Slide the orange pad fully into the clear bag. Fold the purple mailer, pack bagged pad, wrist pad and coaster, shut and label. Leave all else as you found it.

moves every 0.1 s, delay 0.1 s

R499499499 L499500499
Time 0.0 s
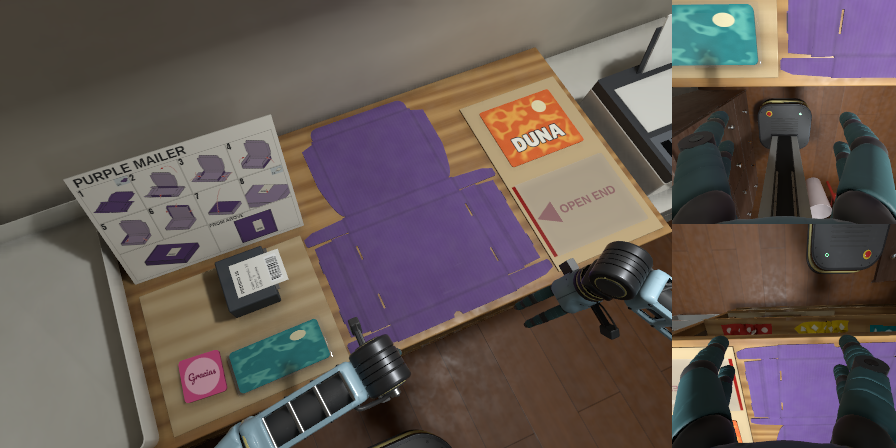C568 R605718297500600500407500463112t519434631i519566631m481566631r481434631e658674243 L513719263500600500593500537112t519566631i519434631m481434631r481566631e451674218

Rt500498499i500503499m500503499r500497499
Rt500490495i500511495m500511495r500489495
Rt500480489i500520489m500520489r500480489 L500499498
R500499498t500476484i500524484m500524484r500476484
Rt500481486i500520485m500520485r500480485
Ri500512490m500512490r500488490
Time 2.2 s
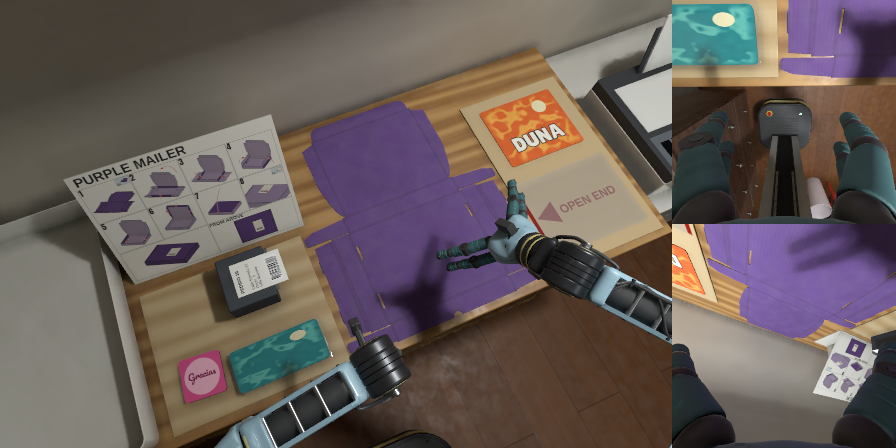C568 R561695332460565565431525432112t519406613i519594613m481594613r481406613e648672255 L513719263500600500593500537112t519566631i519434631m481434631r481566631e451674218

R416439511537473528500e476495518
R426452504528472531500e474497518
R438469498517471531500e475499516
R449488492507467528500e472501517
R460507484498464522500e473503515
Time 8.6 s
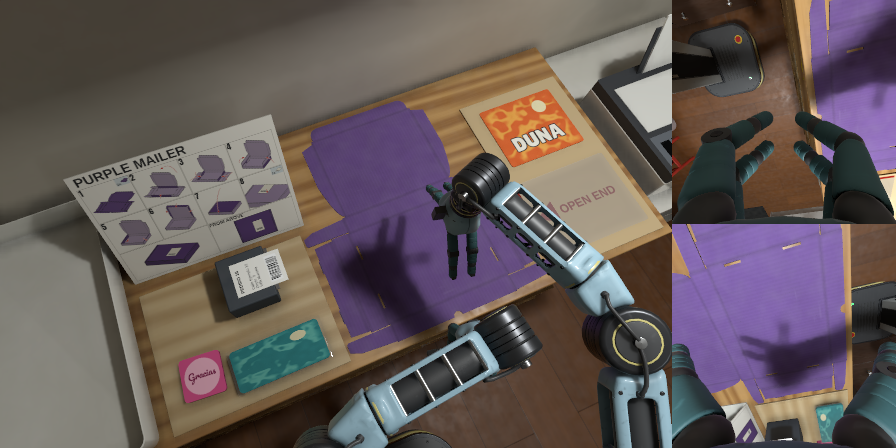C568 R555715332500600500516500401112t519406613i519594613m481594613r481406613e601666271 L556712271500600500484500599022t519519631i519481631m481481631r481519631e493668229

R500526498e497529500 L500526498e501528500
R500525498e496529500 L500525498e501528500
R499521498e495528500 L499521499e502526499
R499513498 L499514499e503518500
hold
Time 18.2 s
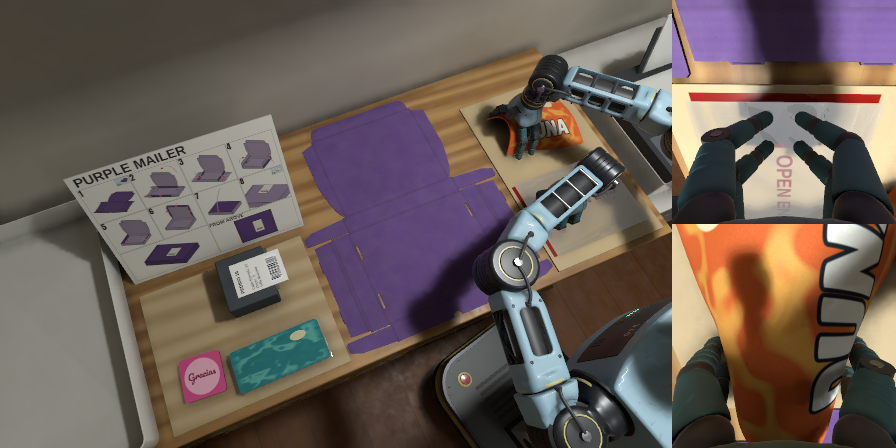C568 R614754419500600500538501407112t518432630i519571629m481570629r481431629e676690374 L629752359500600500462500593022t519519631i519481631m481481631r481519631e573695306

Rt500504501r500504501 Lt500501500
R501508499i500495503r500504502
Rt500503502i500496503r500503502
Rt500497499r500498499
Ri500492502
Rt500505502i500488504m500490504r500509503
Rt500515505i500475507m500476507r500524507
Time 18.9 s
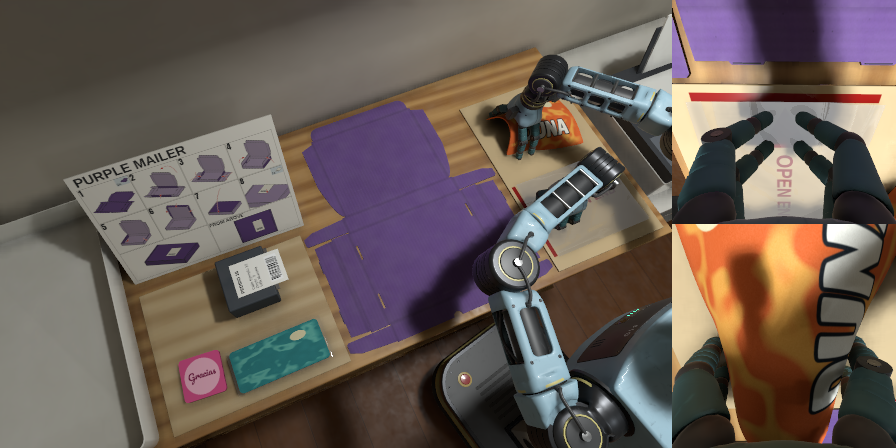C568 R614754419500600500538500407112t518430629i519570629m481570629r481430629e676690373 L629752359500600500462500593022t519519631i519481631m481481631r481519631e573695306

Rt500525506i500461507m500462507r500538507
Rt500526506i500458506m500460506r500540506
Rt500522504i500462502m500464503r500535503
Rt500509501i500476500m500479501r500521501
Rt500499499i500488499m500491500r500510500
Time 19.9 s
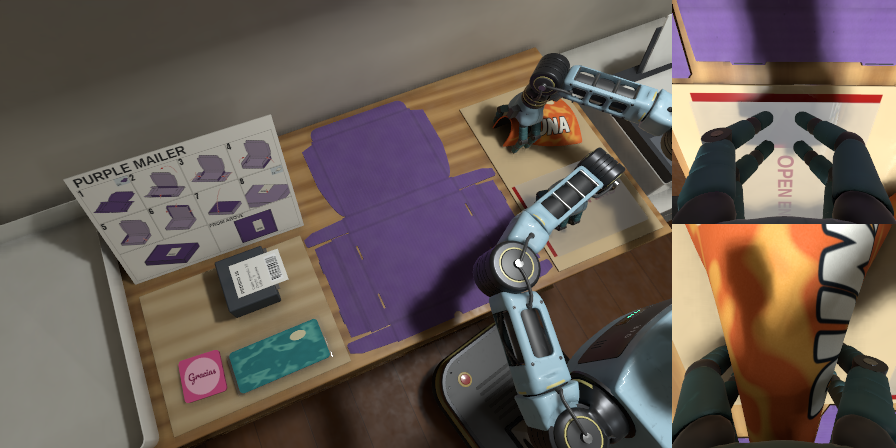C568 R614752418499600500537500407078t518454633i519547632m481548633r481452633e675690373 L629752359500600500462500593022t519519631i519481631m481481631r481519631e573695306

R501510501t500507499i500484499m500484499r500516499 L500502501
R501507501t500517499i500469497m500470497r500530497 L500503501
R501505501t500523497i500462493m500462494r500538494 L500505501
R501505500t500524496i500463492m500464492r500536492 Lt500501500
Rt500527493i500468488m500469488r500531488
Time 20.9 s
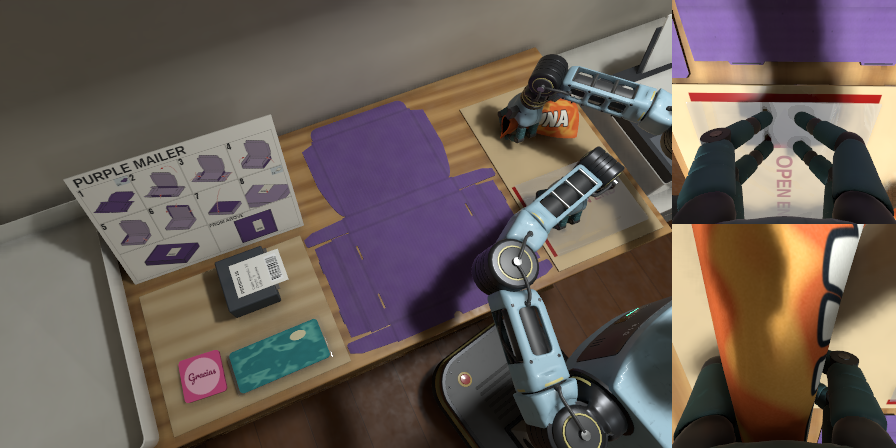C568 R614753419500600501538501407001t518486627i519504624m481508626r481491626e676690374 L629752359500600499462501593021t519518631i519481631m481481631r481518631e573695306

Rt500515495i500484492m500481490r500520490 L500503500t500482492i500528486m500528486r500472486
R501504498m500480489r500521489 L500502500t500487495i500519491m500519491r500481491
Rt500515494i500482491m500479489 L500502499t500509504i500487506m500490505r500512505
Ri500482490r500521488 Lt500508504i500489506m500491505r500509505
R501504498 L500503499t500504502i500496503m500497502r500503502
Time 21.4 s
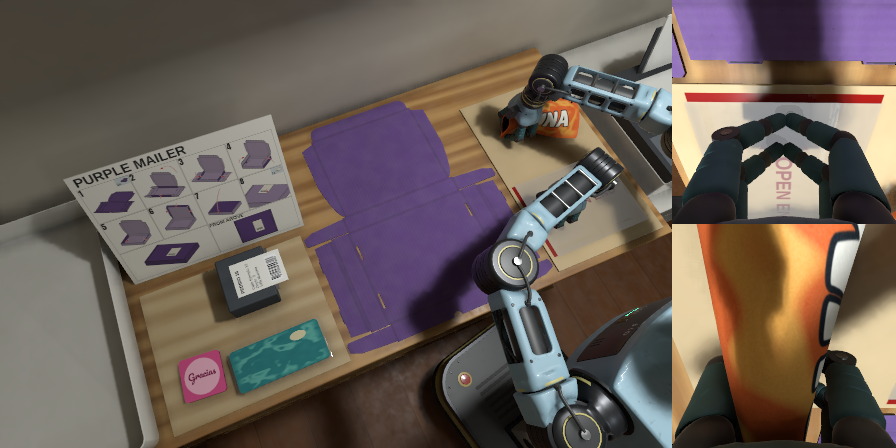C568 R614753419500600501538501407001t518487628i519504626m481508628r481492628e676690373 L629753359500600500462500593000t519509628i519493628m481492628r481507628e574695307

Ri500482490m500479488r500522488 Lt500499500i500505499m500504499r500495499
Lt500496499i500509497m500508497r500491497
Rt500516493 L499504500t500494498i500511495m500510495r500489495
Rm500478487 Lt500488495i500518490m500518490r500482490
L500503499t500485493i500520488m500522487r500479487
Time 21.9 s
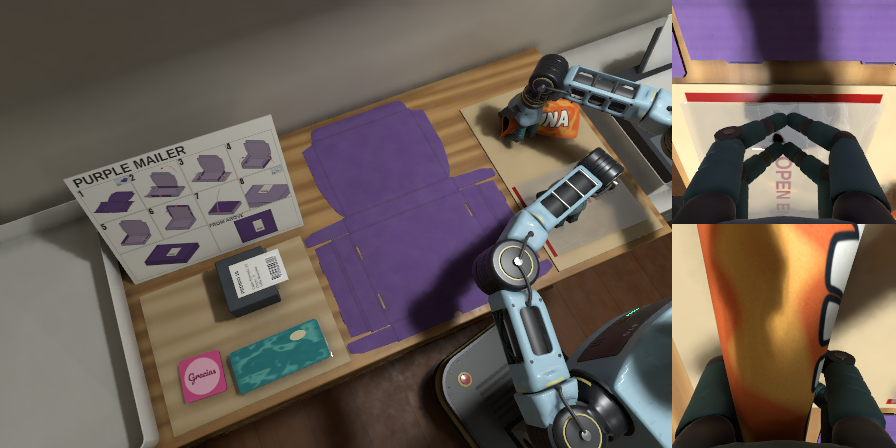C568 R614753419500600501538501407001t518487628i519504626m481509628r481492628e676690373 L629753359500600500462500593000t518509628i519497627m481493628r481505628e574695307

Lm500522487r500479487
L500503498
Lm500522487r500479487
R501503498
hold
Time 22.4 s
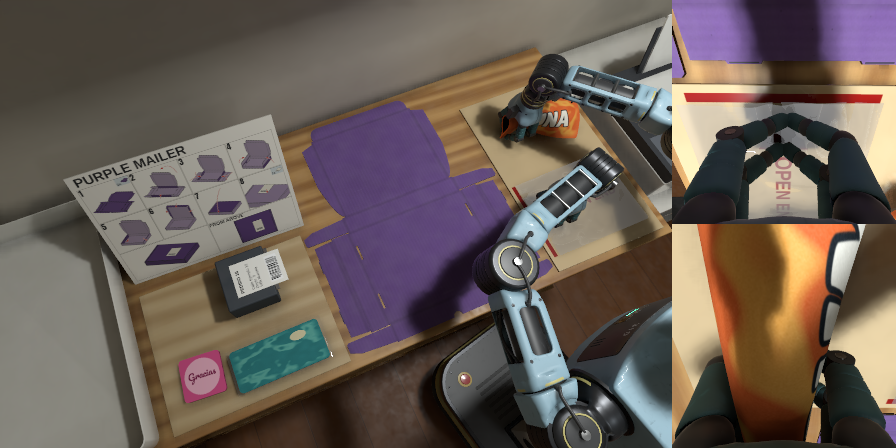C568 R614753419500600501538501407001t518487628i519504626m481508628r481492628e676690373 L629753359500600500462500593000t518508628i519498627m481494628r481504627e574695307

L500504499
R501504498
hold
L500503499
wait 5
R500501498 L500501498
R500489498 L499490498
R500475498 L497478498500503500500
R500462498t500517493i500481489r500522487 L493472496500519500500t500486493i500519488
R501456497m500477487 L489475493500537500500r500478487
R503457495499500502500 L486481492500548500500t500502503i500496504m500498503r500503503
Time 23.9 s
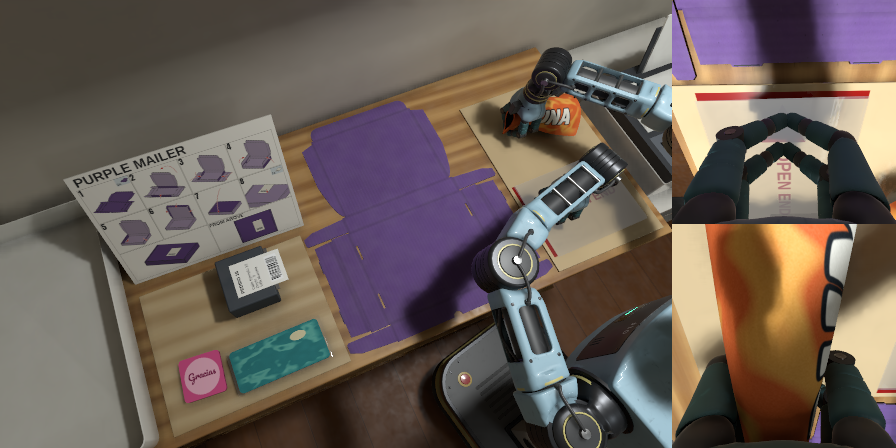C568 R614747419500600500538500407001t518488629i519504627m481509628r481492628e676687373 L628748359500600500468500595000t518508628i519498627m481494628r481505628e573692306

R503469496i500480488 L489488494500538500500r500502503
Rt500517492i500479488r500523487 Lt500501503i500498504m500499503r500501503
Lt500497501i500501502m500502501r500498501
Lt500495500m500504500r500497500
R500499498m500476486 Lt500497499i500503499m500503499r500497499
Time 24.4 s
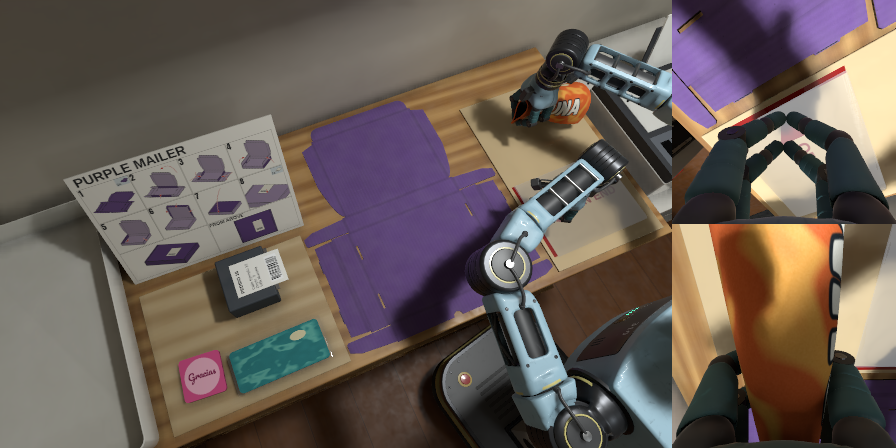C568 R615736418498600499537500407000t518488629i519505627m481509628r481493628e678683372 L624743358500600500513500599000t518509631i519494631m481492631r481507631e569691305

Rr500523486 Lt500491496i500514493m500514494r500487494
Ri500479487 Lt500496498i500507497m500507497r500493497
Lm500506498r500494498
hold
Lt500497499m500505498r500495498
L502501499500494500500t500498499i500503498m500503498r500497498
L504504500500485500500t500501500i500499499m500500499r500501499
L506506501500479500500t500507500i500491500m500492500r500508500
L507508502500476500500t500504500i500494500m500496500r500505500
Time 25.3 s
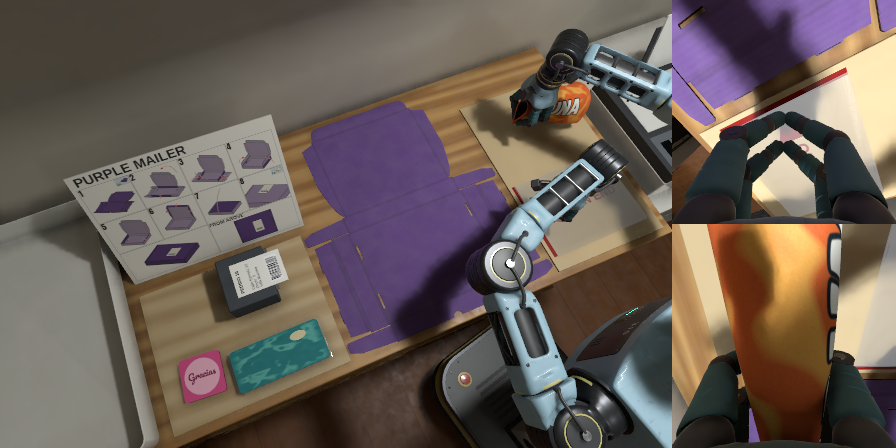C568 R615736418498600499538500407000t518488629i519505627m481509628r481493628e678683372 L625743358500600500507500600000t518508631i519494631m481493631r481507631e569691305

L507508502501475500500t500509500i500489500m500490500r500510500
L507508502501475500500t500503500i500495500m500496500r500504500
L506509501501478500500t500506500i500493500m500493500r500507500
L505512500500482500500
L503514500500489500500
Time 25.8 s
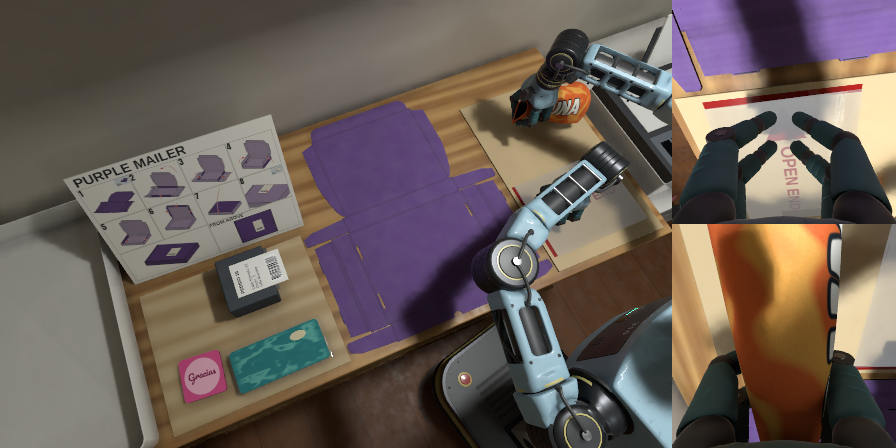C568 R615736418498600499538500407000t518488629i519505627m481509629r481493628e678683372 L628747359500600500471500596016t518516631i519484631m481484631r481516631e572692306

L501515500
L500512499
hold
hold
hold
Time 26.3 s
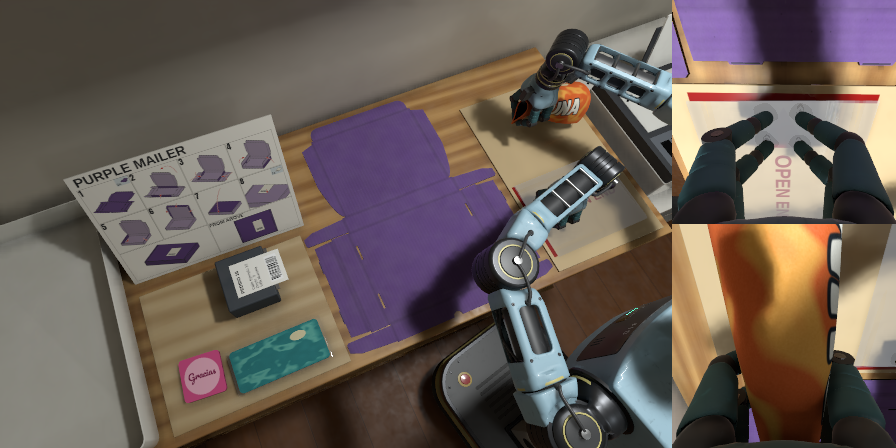C568 R615736418498600499538500407000t518488629i519505627m481509629r481493628e678683372 L628752359500600500462500593022t518519631i519481631m481481631r481519631e573694306

hold
hold
L500502499
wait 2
L500503498
Lt500497500i500502500m500502500r500497500
Lt500494498i500509497m500509497r500491497
L500502499500500500500t500488495i500518493m500518493r500482493
L500502499t500485493i500524489m500524489r500477489
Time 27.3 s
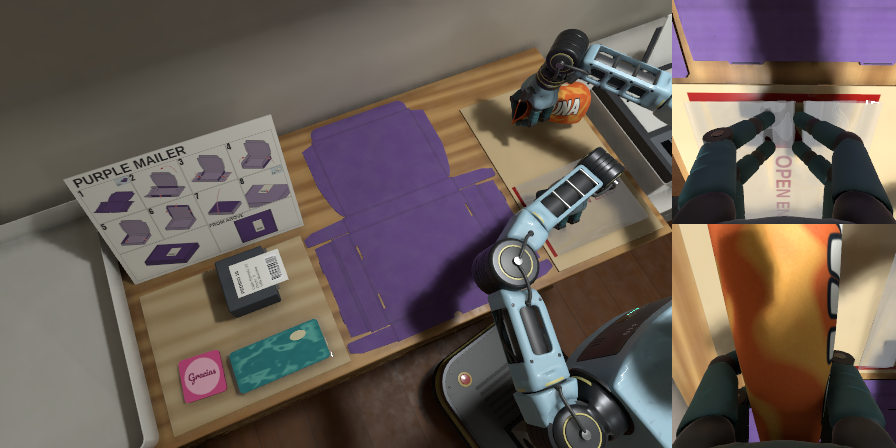C568 R615736418498600499538500407000t518488629i519505627m481509629r481493628e678683372 L629753359500600500462500593014t518515630i519485630m481485630r481515630e573694306

Lt500491497i500515494m500515494r500485494
L500501498t500497500i500505499m500506498r500493498
Lt500499501i500500501m500502500r500497500
L500502498t500500501i500499501m500500501r500499501
L500503499t500501501i500497501m500499501r500501501
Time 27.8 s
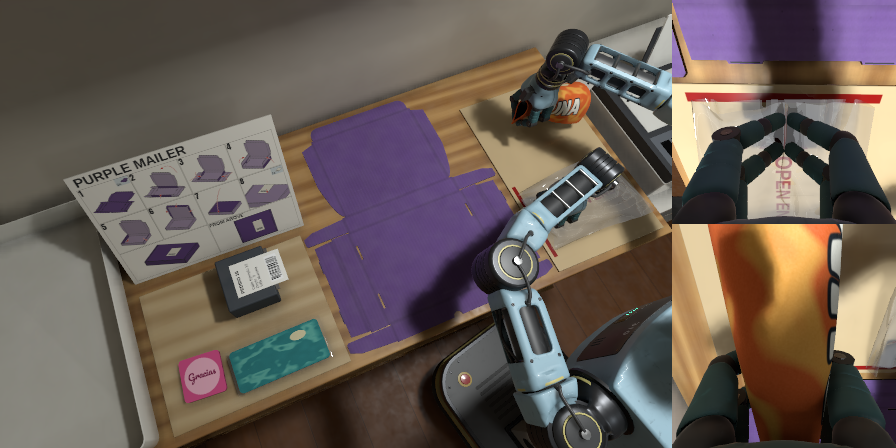C568 R615736418498600499538500407000t518488629i519505627m481509629r481493628e678683372 L629753359500600500462500593000t518510628i519494628m481492628r481508628e573694306

Li500497502m500498502r500502502
Lt500502502i500497502
Lt500503502i500497502m500497502r500503502
Lt500502502i500496502m500497502r500503502
Lt500499500i500504499m500504499r500496499
L499503498t500493497i500513494m500513494r500487494
Lt500489495i500519491m500519491r500481491
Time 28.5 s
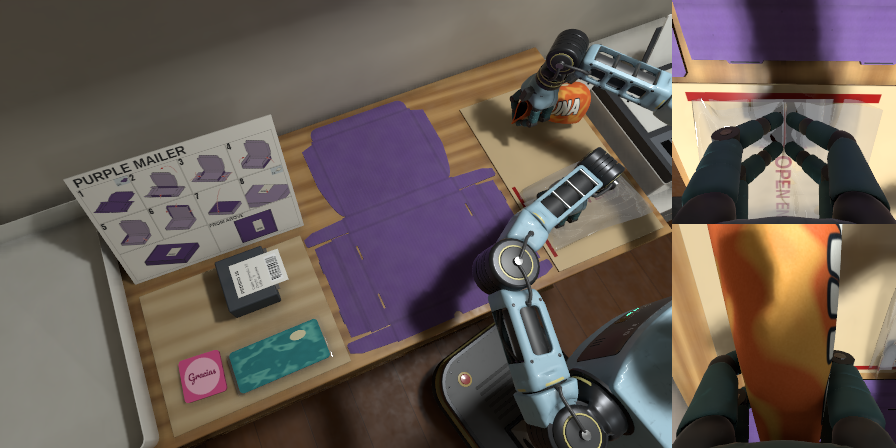C568 R615736418498600499538500407000t518488629i519505627m481509629r481493628e678683372 L629753359500600500462500592001t518509629i519492629m481492629r481508629e574694306

Lt500489495i500518491r500481491
Lt500485492i500523486m500524486r500476486
Lt500484492i500524485m500525485r500475485
hold
hold
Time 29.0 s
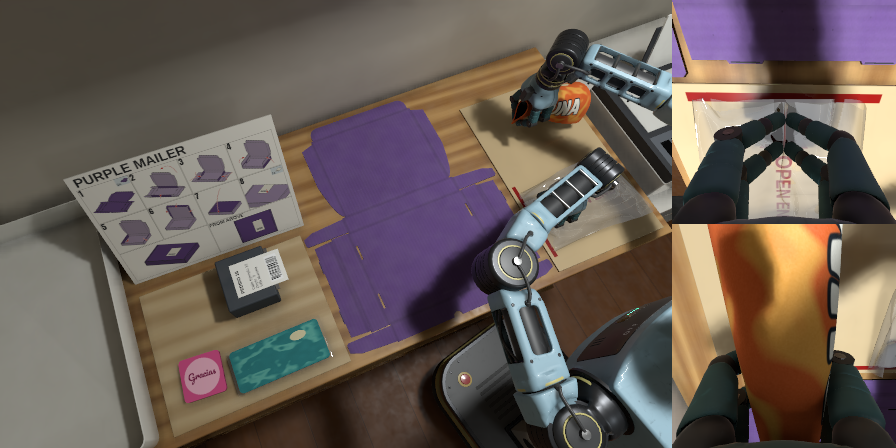C568 R615736418498600499538500407000t518488629i519505627m481509629r481493628e678683372 L629753359500600500462500593000t518509629i519494629m481492629r481507629e573694306

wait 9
L499489498
L497477498500503500500
L493472497500518500500m500526484
R500497497 L489475494500536500500r500474484
R503489495499499502500 L486480493500549500500
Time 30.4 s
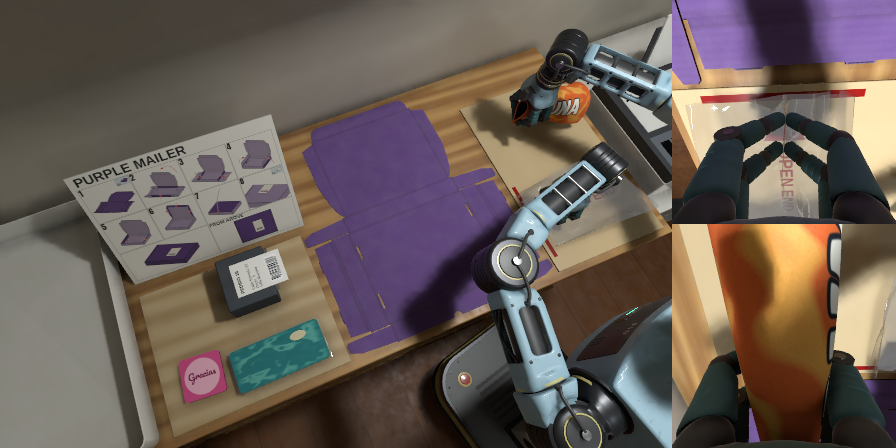C568 R615736418498600499538500407000t518488629i519505627m481509629r481493628e678683372 L627746359500600500472500596000t518508629i519494629m481492629r481507629e572692306

R507480492498499505500 L484484492500555500500
R511470489496498508500 L483485492500557500500
R514463487495498510500 L483486492500557501500t500483491i500524485
R515459486495498511500 L483486491500557501500
R515458486495497511500 L483485492500557501500
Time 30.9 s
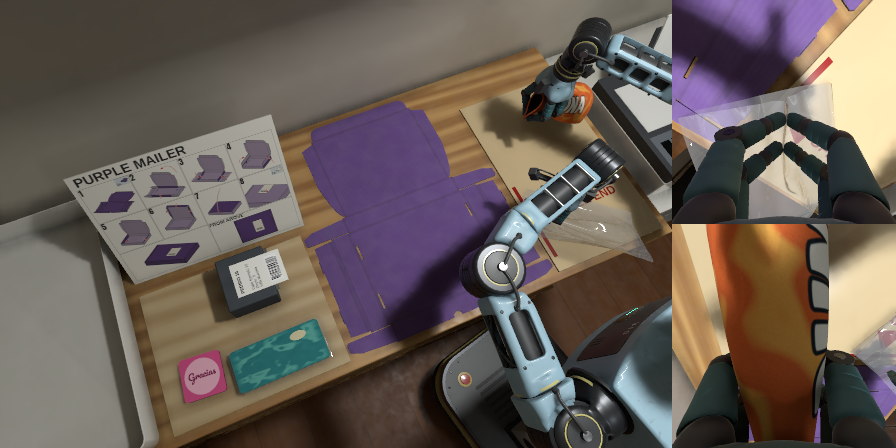C568 R619725414488599495539500408000t518488629i519505627m481509629r481493628e685681372 L621740356500600500550500586000t518509629i519495629m481492629r481507629e566690303

R515458485495497511500 L482482492500558500500t501483491
R515458485494497511500 L483479491500558500500
R516458485494497511500 L482476491500558500500
R515458485494497511500 L482475491500557500500
R515458485494497511500 L483474491499557500500
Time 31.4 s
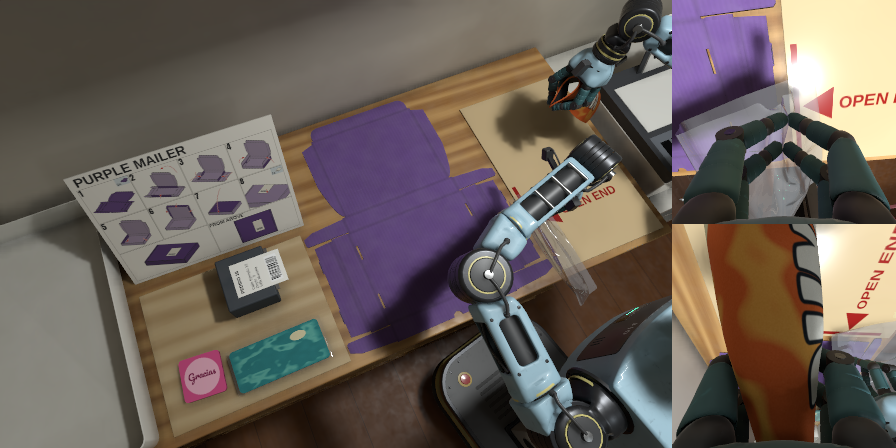C568 R625708409472595487543500410000t518488629i519505627m481509629r481493628e697678371 L613731353500600501598500519000t518510630i519496628m481492630r481506629e559688300

R515459485494498511500 L483474491500557500500e491490493
R515459485494498511500 L483475492500557500500m500527483e490485490
R515459484494497511500 L483474491503554499500
R514460484493497513500 L482472491511540492500
R513461484491497515500 L481471490519525483500
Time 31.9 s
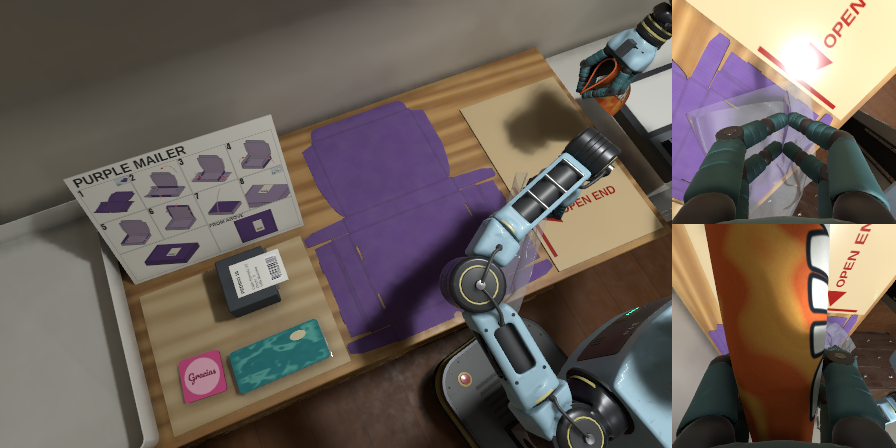C568 R631690403457588478546500411000t518488629i519505627m481509629r481493628e705676369 L606720350502600502581500441000t518510630i519497628m481491630r481506629e554683296

R512462484490497518500 L481471489524513476500
R512463483489497519500 L481470489527509472500e449532452
R512464482488497519500 L481470489527507471500e456540451
R513464482487498520500e517504495 L481471490527507471500
R512464482487498520500e516504495 L482474491526506471500
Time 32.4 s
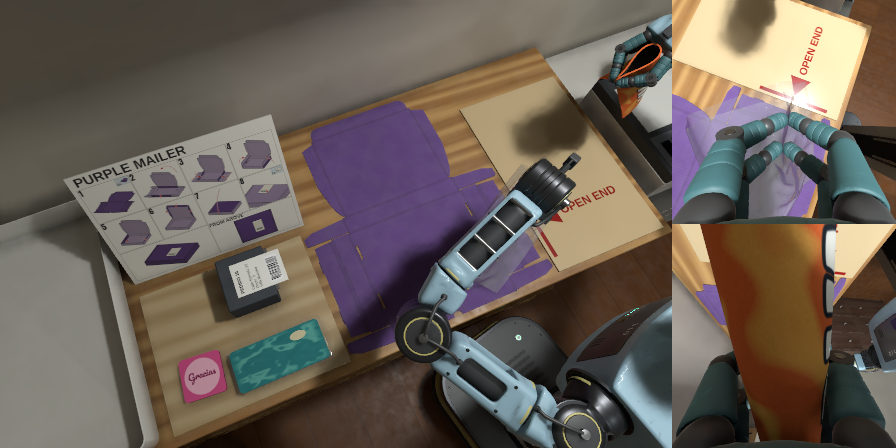C568 R636674396437569464550500413000t518488629i519505627m481509629r481493628e711678367 L599708347539586533567498425000t518510630i519497628m481491630r481506629e534692279

R512463482488497520500e515506496 L483477491525506471500
R511464482488497520500 L485482492523505471500
R510465482488497520500 L485487493522504471500
R506466481488497520500 L486491494521504471500
R502467480489498519500 L487493494520504471500
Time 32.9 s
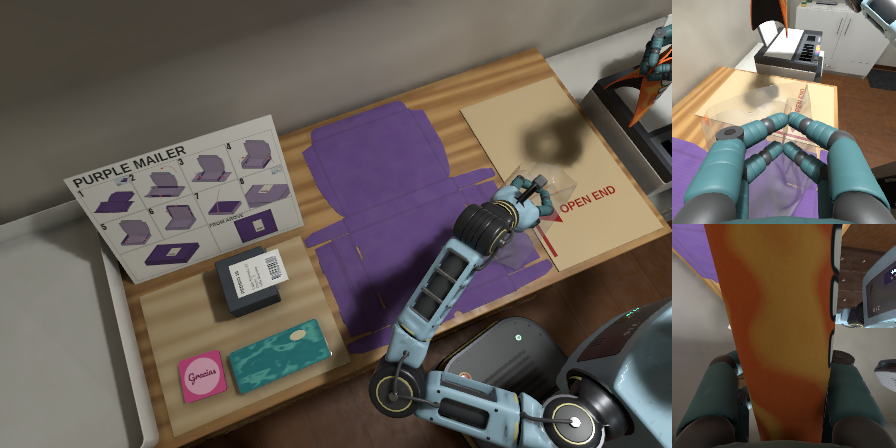C568 R640658388422541452553500415000t518488629i519505627m481509629r481493628e718681365 L593698344571547553560500420000t518510630i519497628m481491630r481506629e525710259

R495469479490498517500 L488494495520504471500
R490472478491499514500 L488494495519503472500
R483473477491499513500 L489495496517502475500
R479475476492500512500 L491496497514502479500
R476475475492500512500 L495497498509501486500
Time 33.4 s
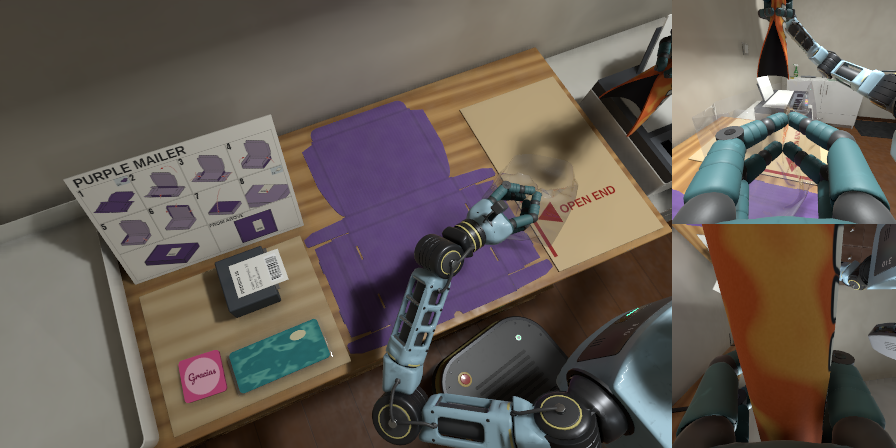C568 R636645379417515446554500416000t518488629i519505627m481509629r481493628e722684364 L589695343583502555555500417000t518510630i519497628m481491630r481506629e528728247

R475476475492500512500
R475476475492500512500 L499499499
R475477475492500512500
R475477475492500512500e495498502
R475477475492500512500
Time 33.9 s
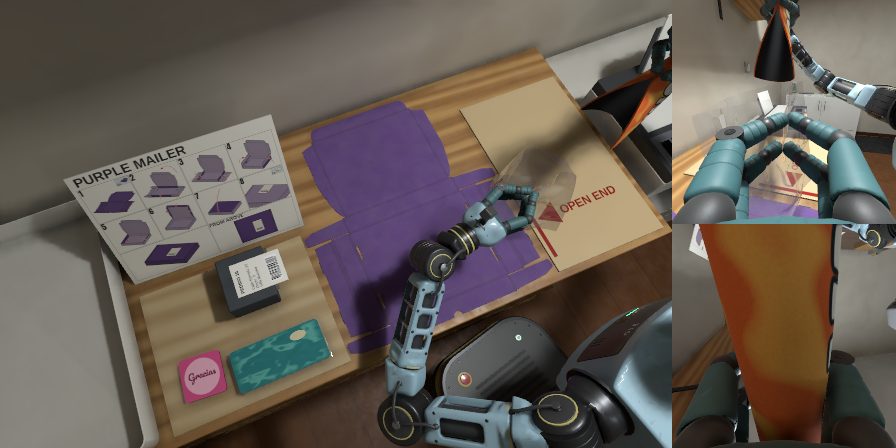C568 R625635369416495445555500416000t518488629i519505627m481509629r481493628e721684365 L588694342583491555555500416000t518510630i519497628m481491630r481506629e532735246

R475478475493500512500
R474481475492500512500
R474488476491500513500
R473496477490500515500
R472506478489501517500
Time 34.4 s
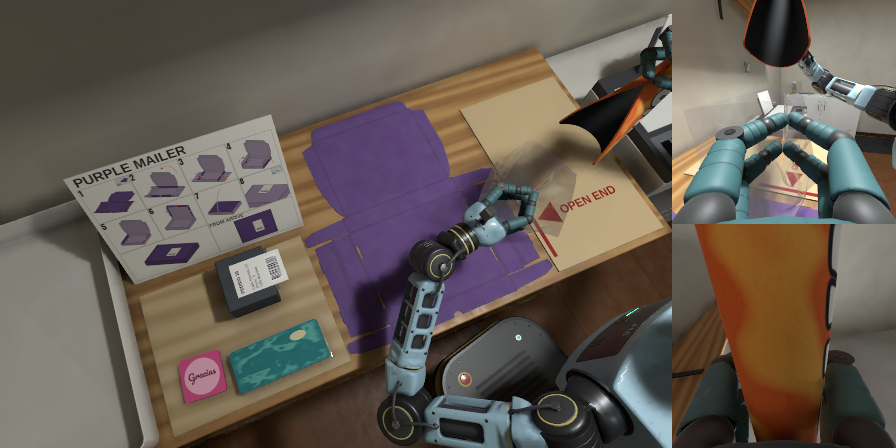C568 R614626359419474447555500417000t518488629i519505627m481509629r481493628e718684367 L588694342583491555555500416000t518510630i519497628m481491630r481506629e532735246

R472513480489501517500
R480512486492501512500
hold
R498502496
hold
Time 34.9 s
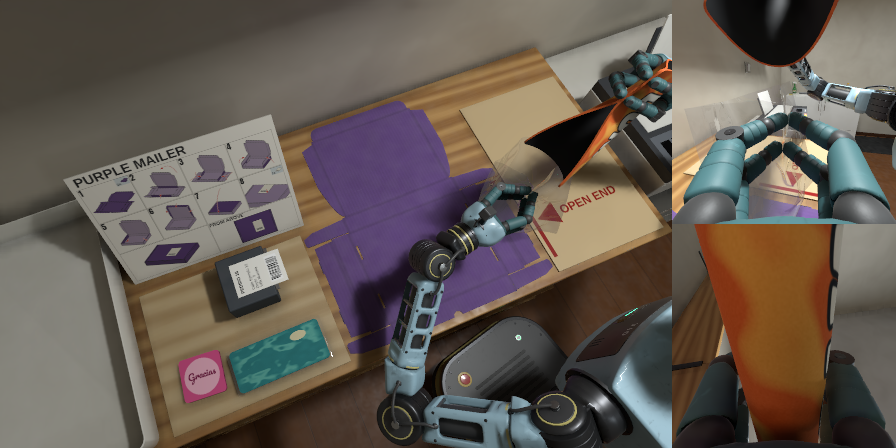C568 R605629354425454452554500416000t518488629i519505627m481509629r481493628e712693370 L588694342583491555555499416000t518510630i519497628m481491630r481506629e532735246

R501500498
hold
hold
R501500499500500501500
hold
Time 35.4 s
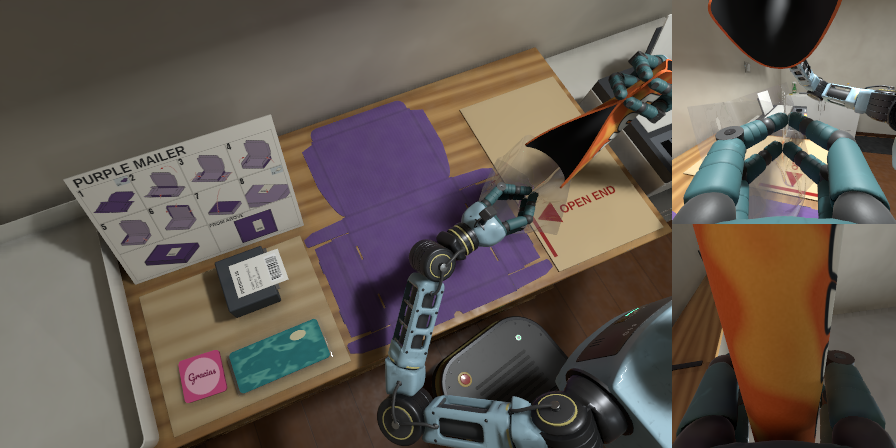C568 R605630354426454452554500416000t518488629i519505627m481509629r481493628e712693371 L588694342583491555555499416000t518510630i519497628m481491630r481506629e532735246

hold
hold
hold
hold
hold
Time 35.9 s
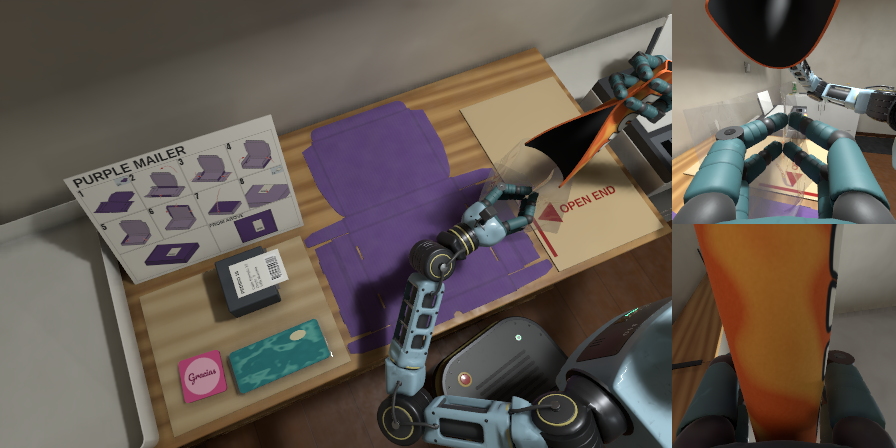C568 R605630354426453452554500416000t518488629i519505627m481509629r481493628e712694371 L588694342583491555555499416000t518510630i519497628m481491630r481506629e532735246

hold
hold
hold
hold
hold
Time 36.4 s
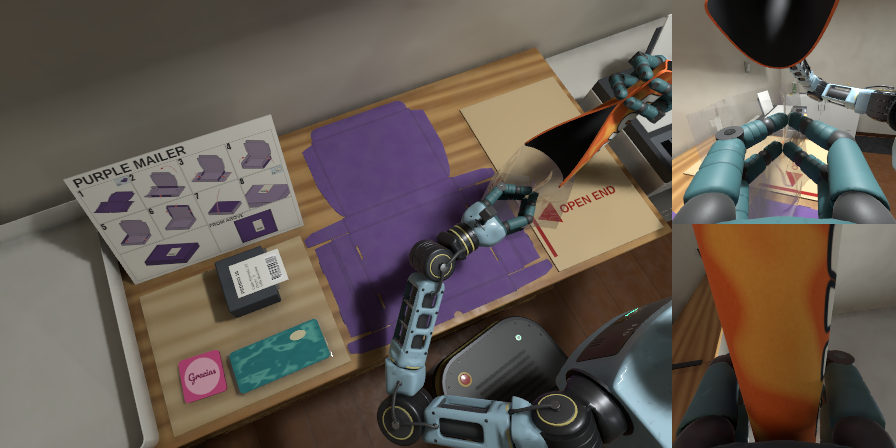C568 R605630354426453452554500416000t518488629i519505627m481509629r481493628e712694371 L588694342583491555555499416000t518510630i519497628m481491630r481506629e532735246

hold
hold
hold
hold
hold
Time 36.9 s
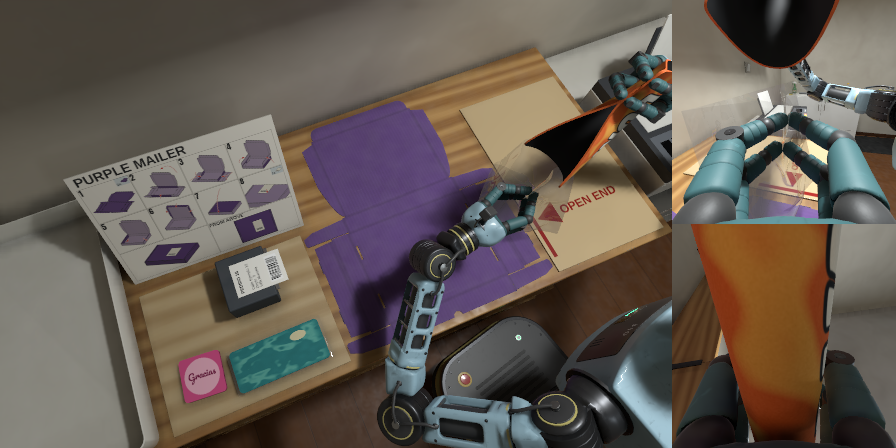C568 R605630354426453452554500416000t518488629i519505627m481509629r481493628e712694371 L588694342583491555555499416000t518510630i519497628m481491630r481506629e532735246

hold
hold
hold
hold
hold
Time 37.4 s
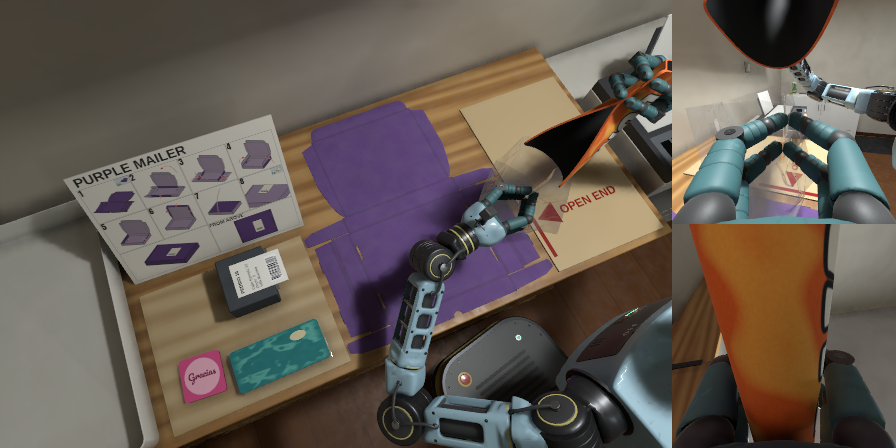C568 R605630354426453452554500416000t518488629i519505627m481509629r481493628e712694371 L588694342583491555555499416000t518510630i519497628m481491630r481506629e532735246

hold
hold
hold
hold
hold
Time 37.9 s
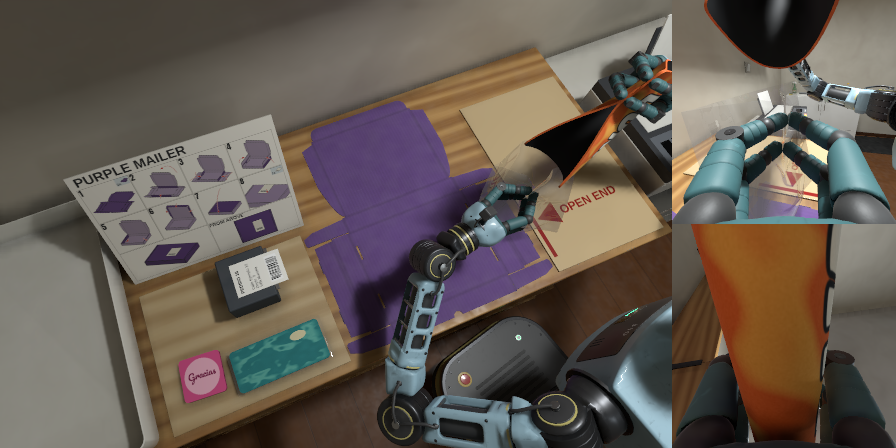C568 R605630354426453452554500416000t518488629i519505627m481509629r481493628e712694371 L588694342583491555555499416000t518510630i519497628m481491630r481506629e532735246

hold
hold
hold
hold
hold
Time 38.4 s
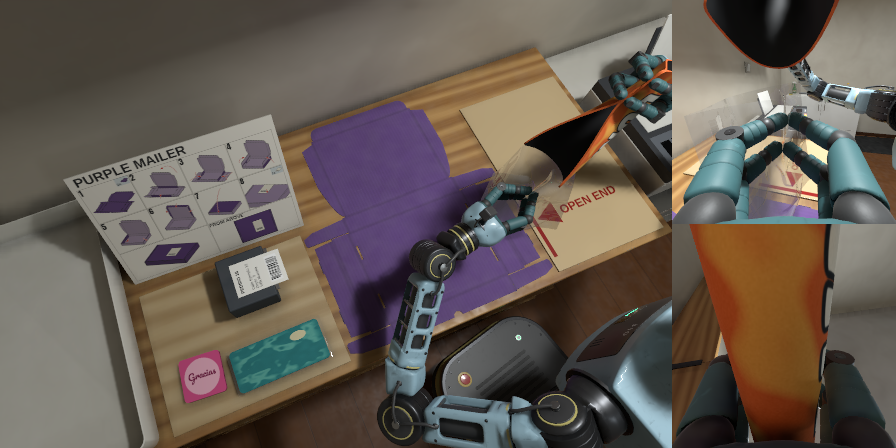C568 R605630354426453452554500416000t518488629i519505627m481509629r481493628e712694371 L588694342583491555555499416000t518510630i519497628m481491630r481506629e532735246

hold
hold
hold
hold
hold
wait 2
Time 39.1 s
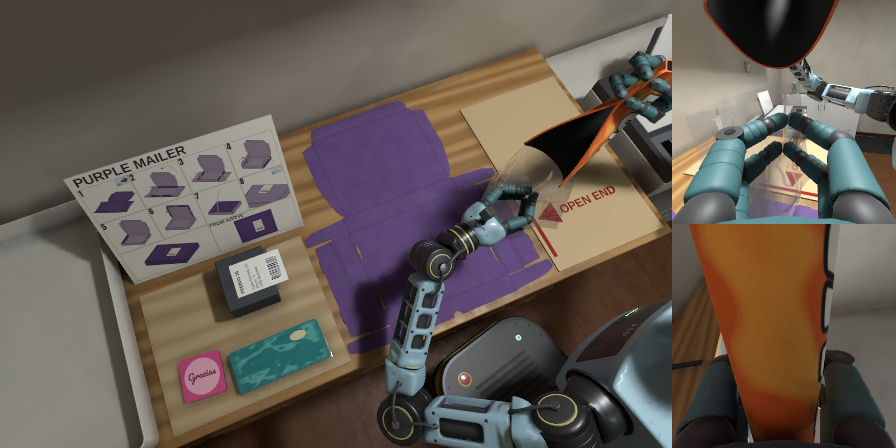C568 R605630354426453452554500416000t518488629i519505627m481509629r481493628e712694371 L588694342583491555555499416000t518510630i519497628m481491630r481506629e532735246

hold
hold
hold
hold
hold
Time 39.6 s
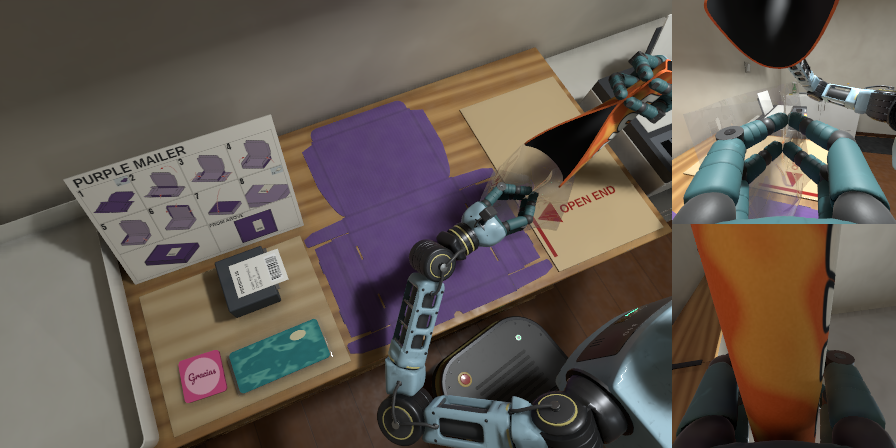C568 R605630354426453452554500416000t518488629i519505627m481509629r481493628e712694371 L588694342583491555555499416000t518510630i519497628m481491630r481506629e532735246

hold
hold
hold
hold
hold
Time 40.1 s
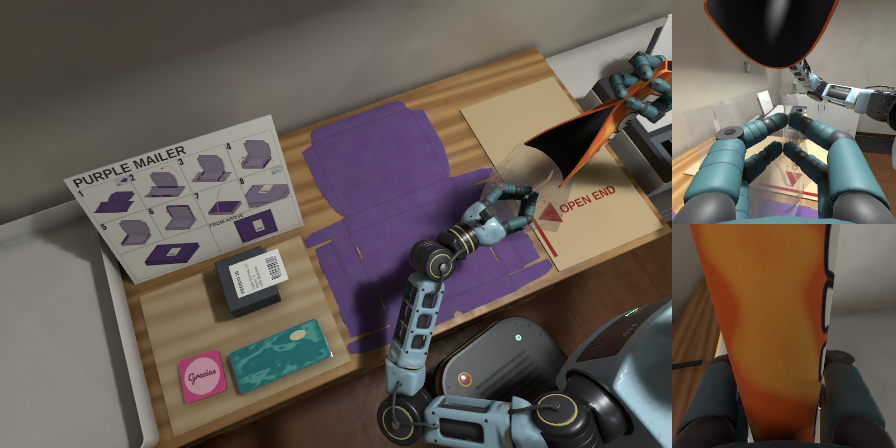C568 R605630354426453452554500416000t518488629i519505627m481509629r481493628e712694371 L588694342583491555555499416000t518510630i519497628m481491630r481506629e532735246

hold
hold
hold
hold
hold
L500500500500509500500
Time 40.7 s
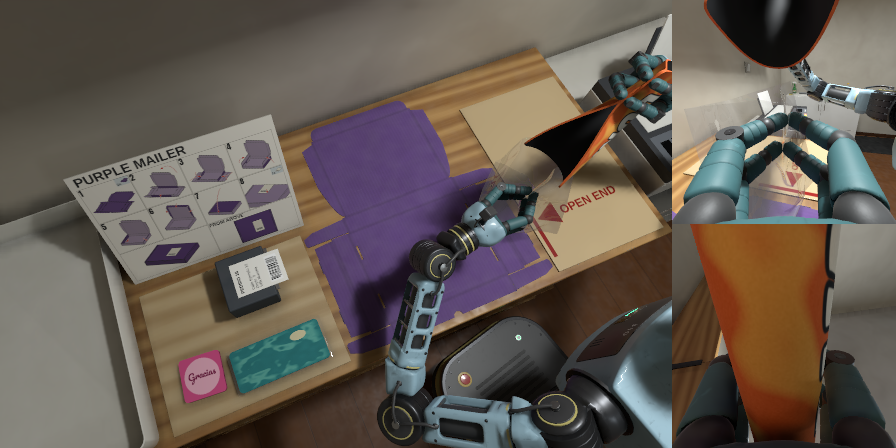C568 R605630354426453452554500416000t518488629i519505627m481509629r481493628e712694371 L588694342583491555555499416000t518510630i519497628m481491630r481506629e532735246

L500500501500517500500
L500499502501523500500
L500499503501525500500
L500499502500526500500
L501499502500526500500
